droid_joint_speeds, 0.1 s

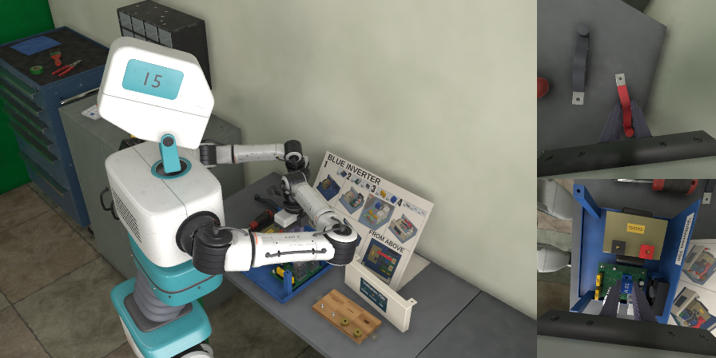R joints 78 22 -90 101 -102 88 -20, 413 -48 86, 0 0 -100, 98 17 0, 24. L joints 59 20 -59 59 -140 82 155, 643 238 21, 26 18 -95, 79 52 31, 20. Torso joints 377. Base. Camera -339 -1123 1285, 43 69 -58, 84 -55 -4

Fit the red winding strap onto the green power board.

[-0.06, -0.01, -0.05, -0.04, -0.07, -0.07, -0.02, 1.00, 0.00, 0.00, 0.00, 0.00, 0.00, 0.00, 0.00, 1.00, 0.000, 0.000, 0.000, 0.00]
